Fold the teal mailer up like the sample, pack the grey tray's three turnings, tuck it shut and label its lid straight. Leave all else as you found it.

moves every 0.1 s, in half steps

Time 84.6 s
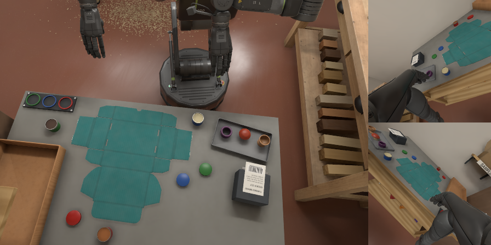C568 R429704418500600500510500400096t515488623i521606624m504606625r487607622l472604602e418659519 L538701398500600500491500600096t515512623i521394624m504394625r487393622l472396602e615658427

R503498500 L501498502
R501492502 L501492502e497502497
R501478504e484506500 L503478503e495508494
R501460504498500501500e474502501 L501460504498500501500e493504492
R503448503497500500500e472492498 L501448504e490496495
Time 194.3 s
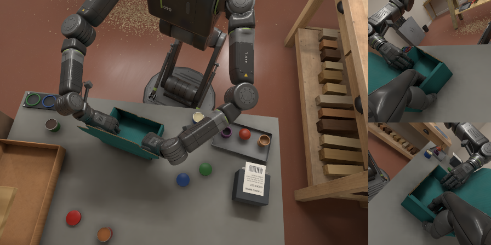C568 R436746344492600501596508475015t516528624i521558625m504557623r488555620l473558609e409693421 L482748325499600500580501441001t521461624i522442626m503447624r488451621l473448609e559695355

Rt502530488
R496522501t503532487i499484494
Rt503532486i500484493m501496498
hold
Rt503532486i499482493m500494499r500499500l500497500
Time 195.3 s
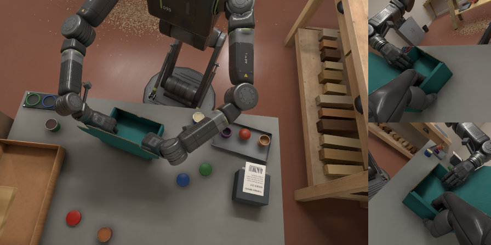C568 R434747344497600500597503474003t517535622i521554624m504553623r488552620l473554609e409694422 L482748325499600500580501440001t521461624i522442626m503447624r488451621l473448609e560695355

R501496502490500461500t502534482i499479489m501494496r500497499
R501494502491500465500
R503494500492500470500
R507492499494500478500t503532483i500477488m500492495
Rt503532484m500491495r501495498l500498499
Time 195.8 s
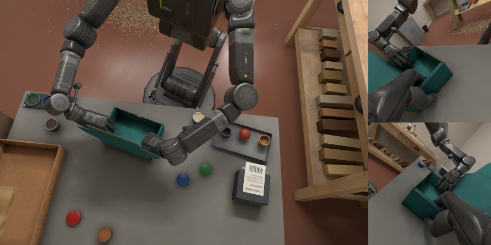C568 R434746344522597494594477475003t517537621i520555625m505554623r488553621l473555610e409699425 L482748325499600500580501440001t521461624i523442626m503447624r488451621l473448609e560695355

R509494498499498498500
R510496496501500504500
R513498497503500513500
R513500497506500522500e496484495
R514502495505500527500e498478491
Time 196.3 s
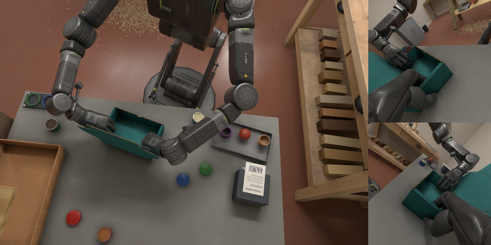C568 R434746344514599496596485475003t517536622i520554625m505554623r488553621l473553609e408697424 L482748325499600500580500440001t521461624i523442626m503447624r488451621l473448609e560695355

R514506495508500530500
R513510497508500530500
R513512497507500529500
R511514498507500523500
R509514498505500514500
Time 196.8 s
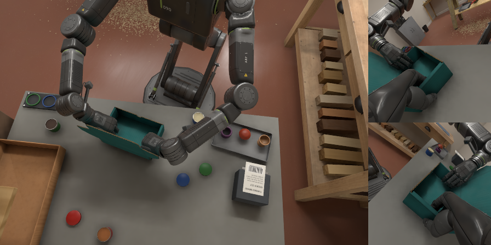C568 R435747344490599502596510475003t517535622i520553624m505552622r488551620l473552609e409692421 L482748325499600500580500440001t521461624i523442626m503447624r488451621l473448609e560695355

R507514499504500507500t502534482i500479489m500494497r500499500
hold
R507514499501500502500
hold
hold
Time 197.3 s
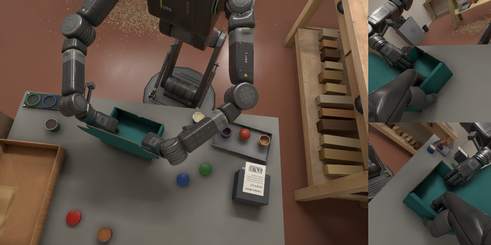C568 R435747344486599503596514475003t517534623i520553624m505552622r488551620l473552609e410691420 L482748325499600500580500441001t521461624i522442626m503447624r488451621l473448609e560695355

L499500498500500500500
Rt501535482r500498499
Rt503536481i499481490m499495498r500497499
R506512500
hold
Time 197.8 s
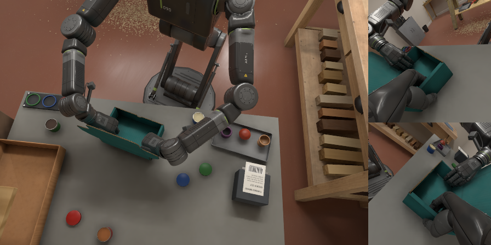C568 R435747344486599503596515475003t518534623i522553624m504552622r488550620l473552609e410691420 L482748325499600500580501440001t522460624i523442626m503446624r488450621l473448609e559695355

L500498500
hold
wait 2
R505516503499498496500t501533483i497482491m501496498 Lt499468483i497519492m501508496r500503499
R504518502499498493500t500529487i497485493m501497499 Lt499488496i499507498m501503499r500501500
R503524503498496489500t500526489i498487494m500499500r500499500 Lt500501500i500499500m500499500r500499500
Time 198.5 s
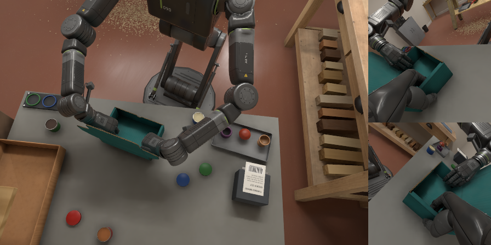C568 R435747344489599503596512475003t518534623i518553624m505552622r488550620l473552609e410692421 L482748325499600500580501440002t521461624i522441626m503446625r487450621l473448609e560695355

R501528502498494486500t500523491i500488495 L498500501t500501500i501499500m500499500l500498500
R500530503497494484500t500522492i502489496 L501504504t500501500i501498500m500498500r500498500l500497500
R500528503498494486500t500520493i499490496m501500500 L504502507500500497500t500501500i501498500m500498500r500497500l500496500
R500528506498496491500 L504474507t499505500i500494500m500494500r500492500l500493500
R500530503499498496500t499520493m500501500 L503442503502500499500t496508499i499492499m500492500r500491500l499490500
